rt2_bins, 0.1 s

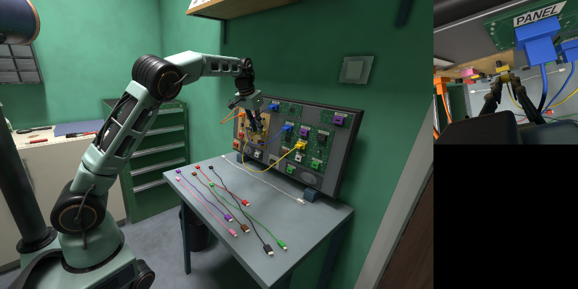R 704 -34 231, 44 -4 -90, -13 -99 -2, 22. Base. Camera -14 -516 488, 65 67 -37, 72 -69 2

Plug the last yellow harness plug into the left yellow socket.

0 131 127 128 128 128 128 255 128 128 128
